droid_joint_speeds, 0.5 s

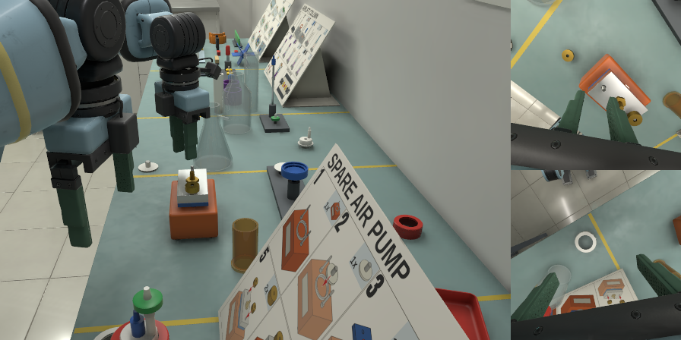R joints 152 1 -87 76 -63 99 -101, 456 63 208, 0 0 -100, 0 100 0, 110. L joints 6 118 37 108 116 -89 -100, 451 396 134, 0 0 -100, 74 -67 0, 32. Torso joints 318. Base. Camera 695 -375 494, -13 88 -45, 99 15 2

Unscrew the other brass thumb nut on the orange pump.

[0.00, 0.00, 0.00, 0.00, 0.00, 0.00, 0.00, 0.00, -0.35, 0.32, 0.32, -0.10, 0.12, 0.12, -1.23, 0.71, 0.000, 0.000, 0.000, 0.000]
